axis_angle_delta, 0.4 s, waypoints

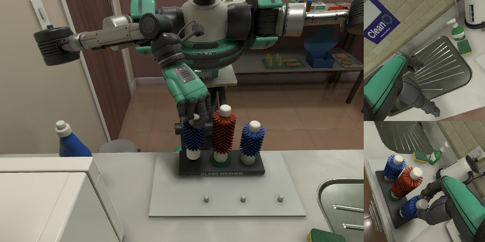R 468 -77 182, 0 0 -100, 82 57 0, 20, tips 14 29 125, 24 64 126, 6 64 125, -10 42 59, -21 40 54. L 518 354 322, 0 0 -100, -100 0 0, 96, tips 15 12 123, 21 -106 124, 4 -106 125, -13 -107 122, -28 -104 102. Camera 909 -119 546, -76 2 -64, 6 100 -4

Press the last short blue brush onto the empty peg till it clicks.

right position: 0.2 -0.3 -1.4; gripper: 0.5; thumb: 0.2 0.7 -0.2; index: -0.1 -0.5 -0.1; middle: 0.0 -0.2 -0.1; ring: 0.0 0.0 0.0; little: 0.0 0.0 0.1
left position: 0.0 0.0 0.0; rotation: -0.28 -0.75 0.60 0.1
